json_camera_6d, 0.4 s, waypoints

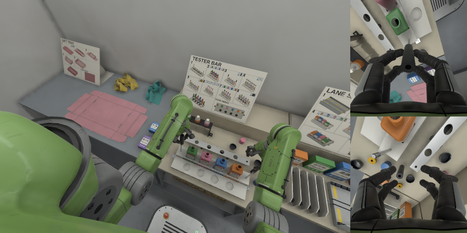R 406 222 747, 0 60 80, -25 -77 58, 51, tips 18 -33 146, 18 34 146, -18 34 146, -18 -34 147. L 24 109 764, 0 60 80, -81 47 -35, 16, tips 18 16 146, 18 -17 146, -18 -7 143, -18 8 143. Base. Camera 854, 0 -60 -80
{"right": {"position": [0.406, 0.222, 0.747], "rotation": [-0.969, 0.196, -0.154, -0.249, -0.773, 0.584], "gripper": 0.051, "thumb": [0.018, -0.033, 0.146], "index": [0.018, 0.034, 0.146], "middle": [-0.018, 0.034, 0.146], "ring": [-0.018, -0.034, 0.147]}, "left": {"position": [0.024, 0.109, 0.764], "rotation": [0.586, 0.646, -0.489, -0.810, 0.471, -0.349], "gripper": 0.016, "thumb": [0.018, 0.016, 0.146], "index": [0.018, -0.017, 0.146], "middle": [-0.018, -0.007, 0.143], "ring": [-0.018, 0.008, 0.143]}, "base": [0.000, 0.000, 0.000]}

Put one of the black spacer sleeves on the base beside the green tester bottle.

{"right": {"position": [0.454, 0.257, 0.750], "rotation": [-0.988, -0.126, 0.090, 0.154, -0.786, 0.599], "gripper": 0.051, "thumb": [0.018, -0.033, 0.146], "index": [0.018, 0.035, 0.146], "middle": [-0.018, 0.034, 0.146], "ring": [-0.018, -0.034, 0.147]}, "left": {"position": [0.024, 0.109, 0.764], "rotation": [0.583, 0.648, -0.490, -0.812, 0.471, -0.345], "gripper": 0.002, "thumb": [0.018, 0.009, 0.144], "index": [0.018, -0.008, 0.143], "middle": [-0.018, -0.007, 0.143], "ring": [-0.018, 0.007, 0.142]}, "base": [0.000, 0.000, 0.000]}
